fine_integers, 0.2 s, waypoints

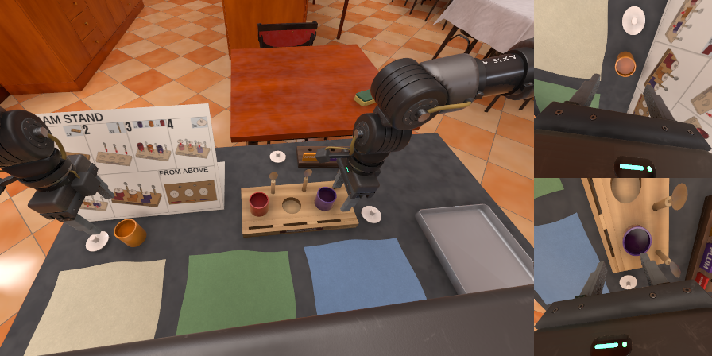R 405 -235 110, 1 7 -100, 100 -3 1, 60. L 398 321 162, 0 -3 -100, 100 -2 0, 77. Base. Head -7 53. Camera 124 -9 585, 60 -7 -80, -12 -99 0
40465,-23518,11007,-22189,-21623,-794,5973,39822,32104,16197,22345,21806,-344,7700,0,0,0,-1209,9192

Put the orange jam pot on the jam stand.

39165,-26859,10596,-22270,-21701,-583,5473,40226,32083,13481,22218,21681,-471,7400,5,-1,-2,-1216,9189
